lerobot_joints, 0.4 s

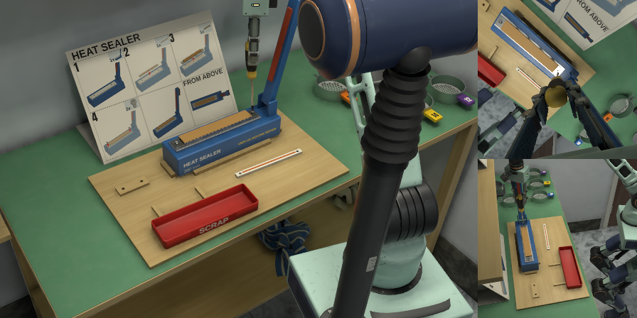R joints 2 38 14 60 -9 84 -62, 622 54 1028, 0 -1 -100, 95 -32 0, 31. Torso joints 274. Camera -561 508 1806, 70 -25 -66, -32 -95 2
{"j1.pos": 1.9, "j2.pos": 37.7, "j3.pos": 13.8, "j4.pos": 59.5, "j5.pos": -8.8, "j6.pos": 83.9, "j7.pos": -61.6, "grip.pos": 22, "t1.pos": 273.7}

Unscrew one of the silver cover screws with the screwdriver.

{"j1.pos": -3.6, "j2.pos": 38.1, "j3.pos": 3.1, "j4.pos": 57.9, "j5.pos": -2.0, "j6.pos": 84.5, "j7.pos": -9.9, "grip.pos": 0, "t1.pos": 273.8}
